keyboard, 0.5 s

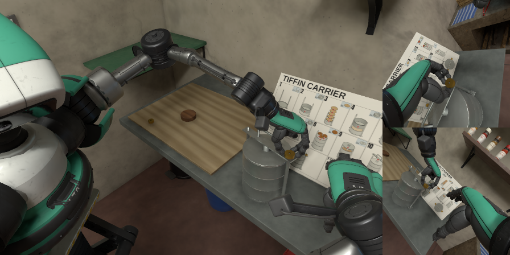R 221 428 320, 14 92 36, 34 -39 86, 96, tips 15 -12 123, 21 106 124, 4 106 125, -13 107 122, -28 104 102. L 211 502 523, 4 100 1, -100 4 6, 18, tips 9 -31 123, 25 -69 126, 6 -60 123, -10 -43 56, -22 -41 51. Base. Camera 706, -6 60 80, 99 10 0

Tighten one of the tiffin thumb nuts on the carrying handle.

L> a1 s4 q4 z11 thumb 4 1 1 index -1 3 1 middle 0 -3 1 ring 0 2 8 little 0 1 6
